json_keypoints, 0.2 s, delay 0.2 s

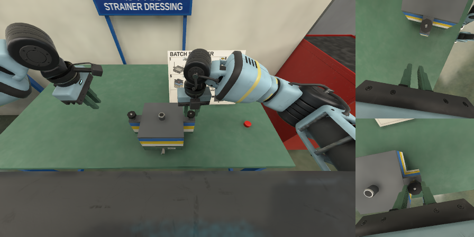R 456 -56 179, 1 0 -100, 6 -100 0, 33. L 452 303 245, 15 -1 -99, -99 -1 -15, 16. Base. Head 0 54. Camera 151 0 569, 58 0 -81, 0 -100 0
{"right": {"points": [455.5, -55.5, 298.6, 454.9, -29.6, 178.5, 458.1, -82.2, 178.7]}, "left": {"points": [434.2, 304.5, 363.5, 434.6, 303.3, 242.1, 470.3, 303.6, 247.6]}, "base": [0.0, 0.0, 0.000], "head": [-0.001, 0.951]}

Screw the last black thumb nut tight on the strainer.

{"right": {"points": [455.8, -56.0, 298.6, 469.3, -36.8, 178.7, 443.7, -75.2, 178.5]}, "left": {"points": [434.1, 304.5, 363.5, 434.5, 303.3, 242.1, 470.2, 303.6, 247.6]}, "base": [0.0, 0.2, 0.000], "head": [-0.003, 0.950]}
